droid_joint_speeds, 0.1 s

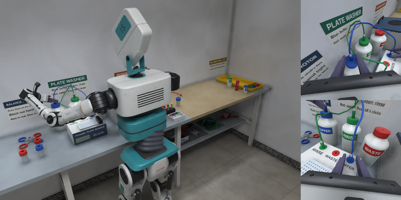R joints 93 -8 -121 94 -152 69 114, 528 141 126, 80 25 -55, 30 -95 0, 40. L joints 55 37 -5 54 78 -84 120, 676 368 241, 56 -63 -55, -75 -67 0, 40. Torso joints 393. Base. Camera -916 566 857, 76 -50 -41, -57 -82 -4

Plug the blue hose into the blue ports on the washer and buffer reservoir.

[0.00, 0.00, 0.00, 0.00, 0.00, 0.00, 0.00, 0.69, 0.01, 0.00, 0.00, -0.01, 0.00, 0.00, 0.00, 0.69, 0.000, 0.000, 0.000, 0.00]
